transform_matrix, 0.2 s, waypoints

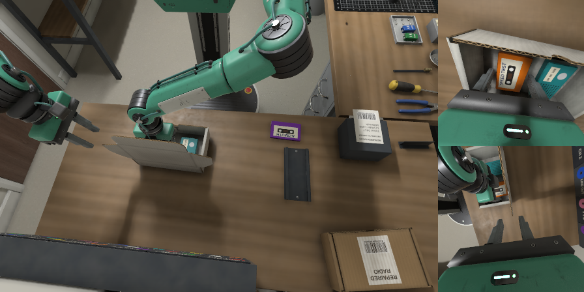R 629 -202 212, 0 31 -95, 100 -5 -2, 35. L 576 -77 18, 18 0 -98, 4 100 1, 75. Base. Camera 857 179 752, -38 -9 -92, -10 99 -5
right matrix: 0.052 0.999 0.001 0.629 0.949 -0.050 0.310 -0.202 0.310 -0.016 -0.951 0.212; gripper: 0.035
left matrix: -0.984 0.040 0.176 0.576 0.040 0.999 -0.002 -0.077 -0.176 0.005 -0.984 0.018; gripper: 0.075
base: 0.000 0.000 0.000

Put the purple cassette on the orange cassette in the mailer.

right matrix: 0.052 0.999 0.000 0.629 0.950 -0.050 0.309 -0.203 0.309 -0.016 -0.951 0.212
left matrix: -0.983 0.041 0.178 0.576 0.041 0.999 -0.002 -0.075 -0.178 0.005 -0.984 0.018
base: 0.000 0.001 0.000
